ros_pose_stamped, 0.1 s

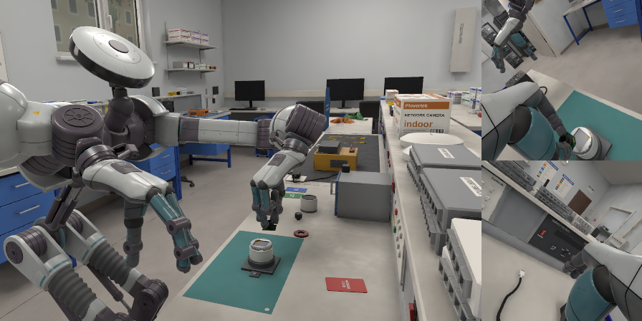R 586 -484 194, 27 -16 -95, 91 -28 31, 119, tips 21 -14 152, 30 130 154, 6 130 154. L 668 -123 123, 1 -3 -100, 41 91 -3, 3, tips 22 -41 153, 24 -74 155, 9 -55 81. Base. Camera 877 -919 458, -32 92 -22, 94 33 -2
right_pose: {position: {x: 0.5856, y: -0.4837, z: 0.1935}, orientation: {x: 0.797, y: 0.583, z: 0.063, w: 0.148}}
right_gripper: {position: 0.1190}
right_thumb: {thumb_x: 0.0214, thumb_y: -0.0136, thumb_z: 0.1519}
right_index: {index_x: 0.0299, index_y: 0.1296, index_z: 0.1536}
right_middle: {middle_x: 0.0058, middle_y: 0.1303, middle_z: 0.1545}
left_pose: {position: {x: 0.6682, y: -0.1227, z: 0.1232}, orientation: {x: 0.211, y: 0.977, z: -0.016, w: 0.006}}
left_gripper: {position: 0.0034}
left_thumb: {thumb_x: 0.0215, thumb_y: -0.0409, thumb_z: 0.1531}
left_index: {index_x: 0.0238, index_y: -0.0744, index_z: 0.1550}
left_middle: {middle_x: 0.0087, middle_y: -0.0551, middle_z: 0.0810}
base: {forward: 0.0000, left: 0.0000, turn_left: 0.000}

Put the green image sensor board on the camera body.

right_pose: {position: {x: 0.5853, y: -0.4837, z: 0.1937}, orientation: {x: 0.796, y: 0.583, z: 0.064, w: 0.148}}
right_thumb: {thumb_x: 0.0212, thumb_y: -0.0135, thumb_z: 0.1519}
right_index: {index_x: 0.0300, index_y: 0.1295, index_z: 0.1536}
right_middle: {middle_x: 0.0057, middle_y: 0.1302, middle_z: 0.1545}
left_pose: {position: {x: 0.6650, y: -0.1267, z: 0.1132}, orientation: {x: 0.266, y: 0.964, z: -0.010, w: -0.006}}
left_gripper: {position: 0.0000}
left_thumb: {thumb_x: 0.0216, thumb_y: -0.0478, thumb_z: 0.1515}
left_index: {index_x: 0.0248, index_y: -0.0676, index_z: 0.1531}
left_middle: {middle_x: 0.0087, middle_y: -0.0550, middle_z: 0.0808}
base: {forward: -0.0001, left: -0.0001, turn_left: 0.000}
